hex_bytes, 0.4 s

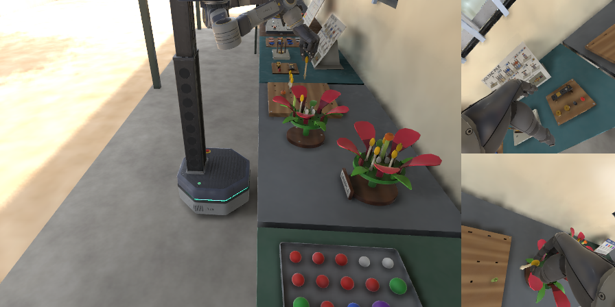R 319 396 1235, 0 100 0, 87 0 -49, 3, tips 15 33 124, 16 57 126, 6 45 63, -10 42 56, -22 41 51. L 266 407 1947, -1 100 0, -100 -1 8, 96, tips 15 12 123, 21 -106 124, 4 -106 125, -13 -107 122, -28 -104 102. Base. Camera 1519, -1 58 81, 100 2 0

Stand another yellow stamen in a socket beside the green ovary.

380AE48C17FC80A957FFF800800800800800800800800800800800800800800800800800800800800800000800800800800800800800800800800800800800800800800800800
